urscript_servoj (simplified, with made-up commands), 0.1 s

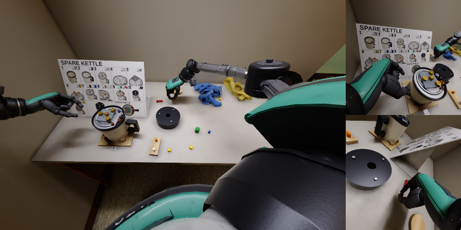R joints 71 54 -86 59 124 -55 -76, 553 -345 58, 0 0 -100, 47 88 0, 0, tips 15 37 124, 16 59 126, 6 44 65, -10 40 57, -21 40 52. L joints 59 38 -54 67 110 -60 -7, 575 109 182, -34 -62 -70, -87 49 -1, 22, tips 15 -21 124, 15 -72 125, 6 -43 74, -10 -40 66, -21 -39 60. Torso joints 316. Base. Head -32 48. Camera 91 -42 567, 52 -35 -78, -53 -85 3
right: servoj([1.2313, 0.9475, -1.5064, 1.0309, 2.1666, -0.9554, -1.3181])
right: rq_move(255)
right: set_thumb([0.015, 0.037, 0.124])
right: set_index([0.016, 0.059, 0.126])
right: set_middle([0.006, 0.044, 0.065])
right: set_ring([-0.010, 0.040, 0.057])
right: set_little([-0.021, 0.040, 0.052])
left: servoj([1.0305, 0.6595, -0.9377, 1.1718, 1.9169, -1.0483, -0.1147])
left: rq_move(198)
left: set_thumb([0.015, -0.021, 0.124])
left: set_index([0.015, -0.072, 0.125])
left: set_middle([0.006, -0.043, 0.074])
left: set_ring([-0.010, -0.040, 0.066])
left: set_little([-0.021, -0.039, 0.060])
set_torso([0.316])
set_base([0.000, 0.000, 0.0000])
set_head([-0.5582, 0.8384])

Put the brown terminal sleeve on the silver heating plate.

right: servoj([1.3390, 1.0103, -1.5824, 1.2392, 2.1203, -0.9277, -1.1723])
right: set_thumb([0.016, 0.047, 0.121])
right: set_index([0.018, 0.049, 0.122])
right: set_middle([0.006, 0.045, 0.063])
right: set_ring([-0.010, 0.041, 0.057])
right: set_little([-0.021, 0.041, 0.051])
left: rq_move(197)
left: set_thumb([0.016, -0.021, 0.124])
left: set_middle([0.006, -0.044, 0.074])
set_base([0.000, 0.000, 0.0001])
